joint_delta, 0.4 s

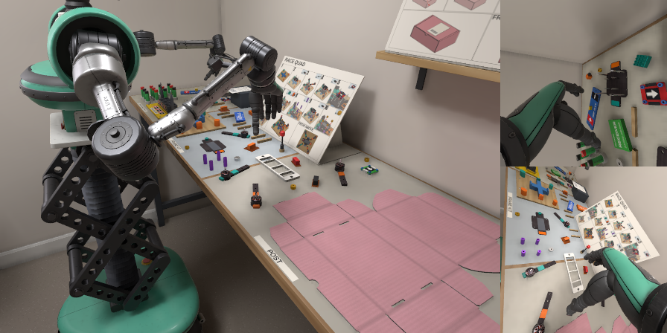R joints -8 61 31 118 92 -86 -33, 383 -359 184, 1 0 -100, 64 77 1, 96, tips 15 -12 123, 21 106 124, 4 106 125, -13 107 122, -28 104 102. L joints 76 42 -69 52 25 -88 43, 593 519 114, -39 39 -83, -71 -71 0, 96, tips 15 12 123, 23 -106 124, 6 -106 125, -10 -40 66, -21 -39 60. Torso joints 297. Base. Camera -30 -1082 494, 41 78 -47, 88 -47 -1

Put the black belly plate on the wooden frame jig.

R498498503502500498500500t500500500i500500500 L499503500505500498501500t500500500i500500500r500500501l500500500 B559502511
